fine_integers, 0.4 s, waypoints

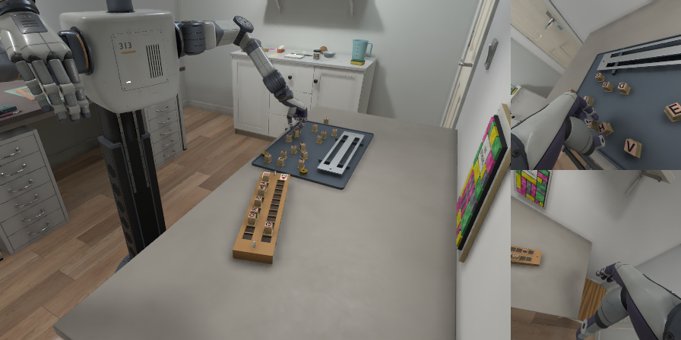R 469 -328 1262, 0 0 -100, 100 0 0, 96, tips 15 -12 123, 21 106 124, 4 106 125, -13 107 122, -28 104 102. L 306 558 912, 0 0 -100, -43 -90 0, 16, tips 15 -25 124, 16 -69 125, 6 -43 74, -10 -40 66, -22 -40 59. Base. Camera 1046 -487 1434, -59 63 -50, 73 69 1
46869,-32801,126154,22214,22213,6,9600,1495,-1204,12306,2111,10565,12424,395,10633,12532,-1254,10668,12163,-2808,10438,10222,30640,55850,91228,30611,-6982,36,1556,1520,-2543,12408,1551,-6873,12497,622,-4326,7382,-999,-4005,6609,-2157,-3961,5923,0,0,0

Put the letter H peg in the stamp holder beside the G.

46929,-32787,126142,22216,22215,0,9600,1492,-1200,12307,2112,10562,12425,393,10631,12533,-1256,10666,12164,-2809,10436,10223,30677,55863,88969,30595,-7128,28,1584,1533,-2532,12410,1533,-6899,12494,619,-4341,7308,-1002,-4007,6606,-2131,-3979,5810,8,-50,0
